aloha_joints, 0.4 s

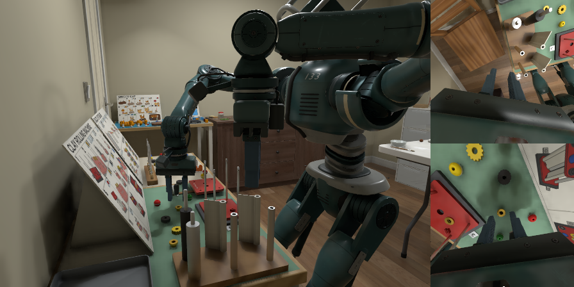R joints 101 2 -126 69 -65 62 -13, 519 -6 45, 1 -1 -100, 94 -33 1, 33. L joints 128 62 -123 96 -73 90 -1, 455 371 228, 0 0 -100, -49 -87 0, 26. Torso joints 365. Base. Camera 633 746 372, -29 -93 -22, -95 30 -1
[2.238, 1.088, -2.150, 1.668, -1.278, 1.574, -0.024, 0.24, 1.761, 0.027, -2.204, 1.205, -1.133, 1.083, -0.224, 0.30, 0.365, 0.000, 0.000, 0.000]

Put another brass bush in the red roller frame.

[2.238, 1.088, -2.150, 1.667, -1.278, 1.574, -0.024, 0.24, 1.735, 0.029, -2.212, 1.203, -1.143, 1.061, -0.224, 0.30, 0.365, 0.000, 0.000, 0.000]
